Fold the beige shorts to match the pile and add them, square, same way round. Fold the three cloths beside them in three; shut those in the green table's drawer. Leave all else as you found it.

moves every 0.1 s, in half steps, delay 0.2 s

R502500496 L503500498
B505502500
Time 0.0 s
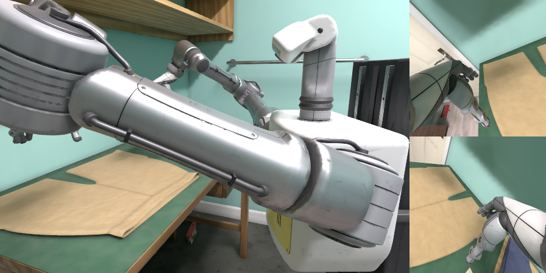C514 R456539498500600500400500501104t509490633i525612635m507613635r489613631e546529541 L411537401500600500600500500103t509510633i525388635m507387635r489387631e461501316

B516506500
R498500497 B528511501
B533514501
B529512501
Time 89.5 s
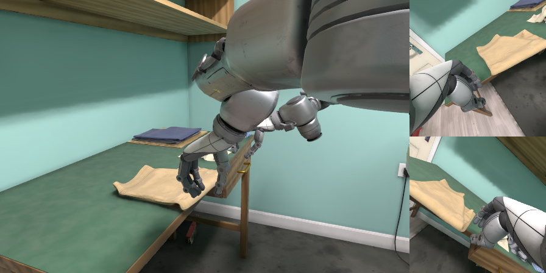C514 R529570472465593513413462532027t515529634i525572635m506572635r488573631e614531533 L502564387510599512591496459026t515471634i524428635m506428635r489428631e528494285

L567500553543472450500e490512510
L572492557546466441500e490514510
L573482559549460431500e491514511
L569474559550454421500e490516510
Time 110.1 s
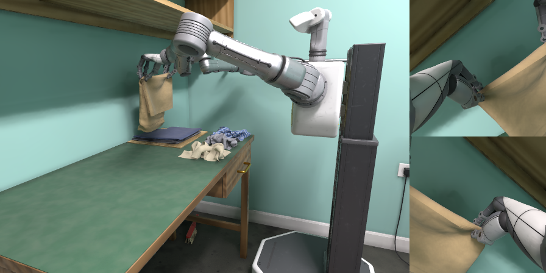C514 R445509625446582520423443528003t516537634i526556636m502557636r488553632e564498660 L427509574448582523575557467003t516463634i526443637m505444637r489448632e492476465

Rt506545476 Lt506456477
Rt506545476 Lt506456477
Rt506545476 Lt506456477
Rt506545476 Lt506456477
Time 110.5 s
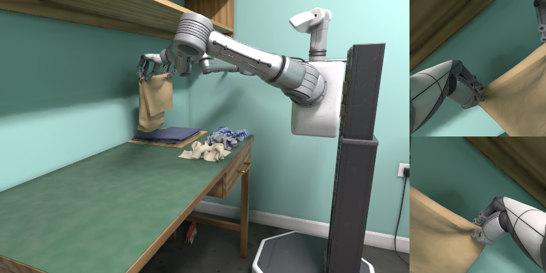C514 R445509625446582520423443528003t516537634i526556636m502557636r488553632e564498660 L427509574448582523575557467003t516463634i526443637m505444637r489448632e492476465

Rt506545476 Lt506456477
Rt506545476 Lt506456477
Rt506545476 Lt506456477
Rt506545476 Lt506456477
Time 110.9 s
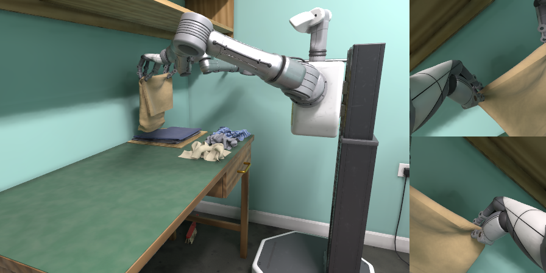C514 R445509625446582520423443528003t516537634i526556636m502557636r488553632e564498660 L427509574448582523575557467003t516463634i526443637m505444637r489448632e492476465

Rt506545476 Lt506456477
Rt506545476 Lt506456477
Rt506545476 Lt506456477
Rt506545476 Lt506456477
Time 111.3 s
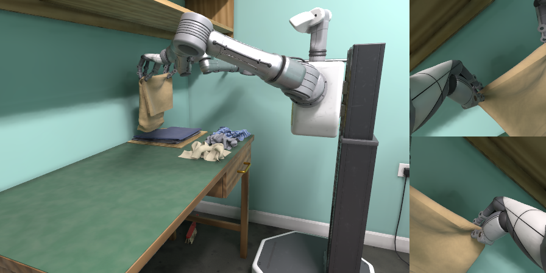C514 R445509625446582520423443528003t516537634i526556636m502557636r488553632e564498660 L427509574448582523575557467003t516463634i526443637m505444637r489448632e492476465

Rt506545476 Lt506456477
R500498503t506545476 L500498503t506456477
R495498511t506545476 L494498509t506456477
R487498519t506545476 L488498518t506456477
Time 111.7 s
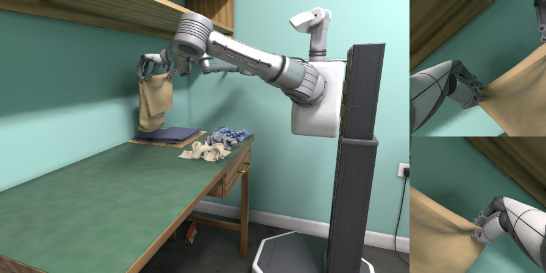C514 R445509625446582520423443528003t516537634i526556636m502557636r488553632e564498660 L427509574448582523575557467003t516463634i526443637m505444637r489448632e492476465

R481498528t506545476 L482496527t506456477
R477498531499500498500t506545476 L477496531t506456477
R477498533t506545476 L476498532499500498500t506456477
R477496531t506545476 L477498531t506456477
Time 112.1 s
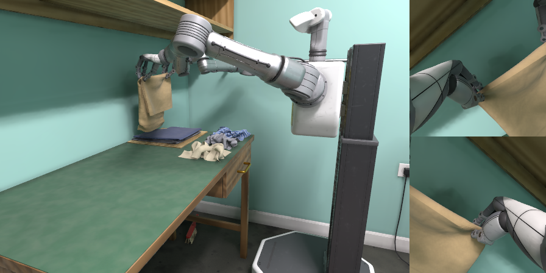C514 R442509628447582519423443528003t516537634i526556636m502557636r488553632e563499660 L424509577448582523575557467003t516463634i526443637m505444637r489448632e491477469

R477498531t506545476 L477498531t506456477e495506545
R477498531500500500500t506545476 L476498529t506456477
R475500530t506545476 L475498530500500500500t506456477
R474502528500500500500t506545476e485500486 L472500527t506456477
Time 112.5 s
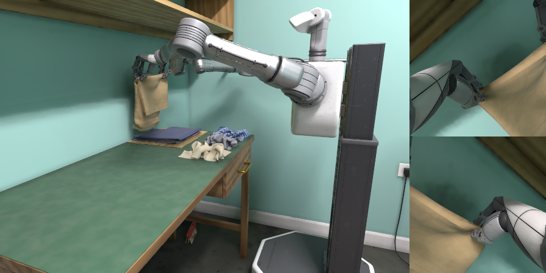C514 R437509635448583519422444528003t516537634i526556636m502557636r488553632e562500659 L419510584449583523576556466003t516463634i526443637m505444637r489448632e490478477

R472504527499500498500t506545476 L472502527500498500500t506456477
R474506526t506545476 L473508521500498500500t506456477
R475512520t506545476 L474512518500500500500t506456477
R476522514t506545476 L476520514t506456477
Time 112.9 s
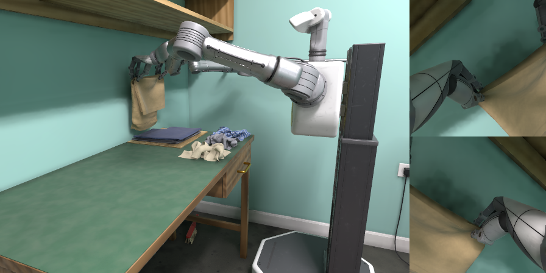C514 R431510641449584519421445528003t516537634i526556636m502557636r488553632e559499656 L412510590450584522576555466003t516463634i526443637m505444637r489448632e489479485

R481528508t506545476 L481528508500500500500t506456477
R491534504t506545476 L490534502t506456477e495522518
R498536501t506545476 L497536500t506456477e494526512
R507536500t506545476 L506536498t506456477e493526507
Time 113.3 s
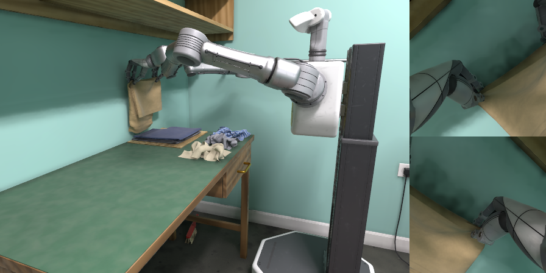C514 R425515645449584518421446528003t516537634i526556636m502557636r488553632e556502654 L407515593450584522577554466003t516463634i526443637m505444637r489448632e488484491

R515536497t506545476 L514536495t506456477
R520534493t506545476 L520534493t506456477
R524534493t506545476 L523534491t506456477
R526530492t506545476 L526530492t506456477
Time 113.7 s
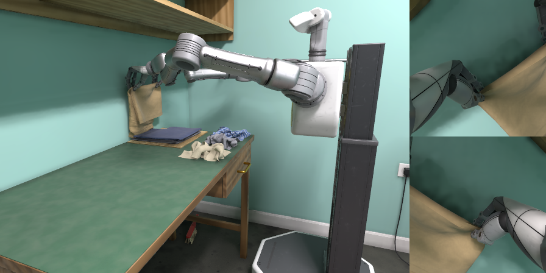C514 R425523645449584518421445528003t516537634i526556636m502557636r488553632e557508655 L407523593450584522577555466003t516463634i526443637m505444637r489448632e487487490

R527530490t506545476 L529530489t506456477
R529528489t506545476e512516511 L529528489t506456477
R529530489t506545476e512514514 L528528488t506456477
R529528489t506545476 L529530489t506456477
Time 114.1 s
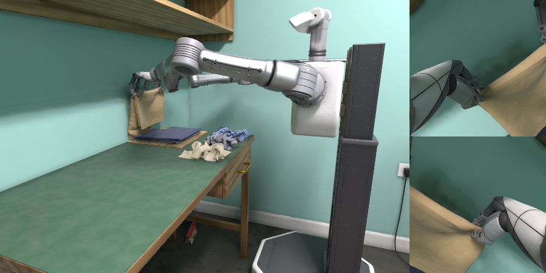C514 R430530643448584518421445528003t516537634i526556636m502557636r488553632e560512658 L412530592450584522577555466003t516463634i526443637m505444637r489448632e486491487

R529530489t506545476 L529530489t506456477
R530528491t506545476 L529528489t506456477e497514495
R529528489t506545476 L529530489t506456477e498510497
R529528489t506545476 L529528489t506456477
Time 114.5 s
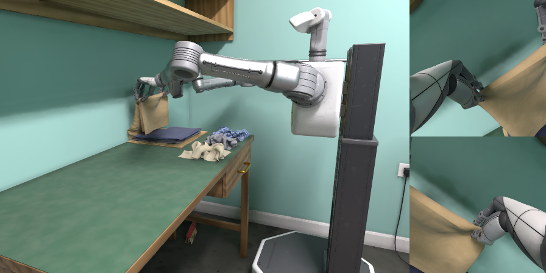C514 R436536641448584518421445528003t516537634i526556636m502557636r488553632e564516662 L418536590450584522577555466003t516463634i526443637m505444637r489448632e485494484

R529528489t506545476 L529528489500500500500t506456477
R530526491t506545476 L531526488t506456477
R532526490t506545476 L532526490t506456477
R534526489501500502500t506545476 L532526490501500502500t506456477
